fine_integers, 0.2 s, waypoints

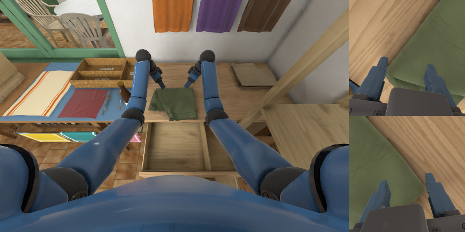R 716 -99 885, 20 31 -93, 86 -51 1, 58. L 710 92 885, 17 -29 -94, -87 -50 0, 60. Base. Head 0 58. Camera 100 0 1450, 53 0 -85, 0 -100 0
71580,-9906,88484,-25413,-14492,-4988,5799,71018,9199,88508,25486,-14696,4439,6022,0,0,0,-5,10117

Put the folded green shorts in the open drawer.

72757,-9763,87924,-25029,-13922,-4728,5799,72203,9335,87857,25280,-14102,3981,6022,2,4,0,-8,10117
